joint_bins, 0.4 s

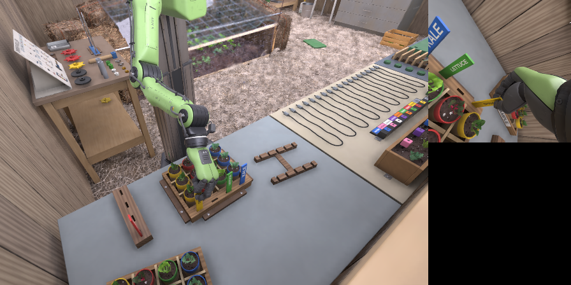R joints 18 31 73 -56 6, 560 -500 944, -6 -43 -90, 97 -25 5, 0, tips 15 38 124, 24 53 125, 6 53 125, -10 43 56. Torso joints 853. Base. Camera 821 -738 1485, -46 55 -69, 78 63 -2

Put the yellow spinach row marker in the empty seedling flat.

128 129 130 126 128 18 127 116 131 129 136 130 129 136 130 128 128 128 128 128 128 128
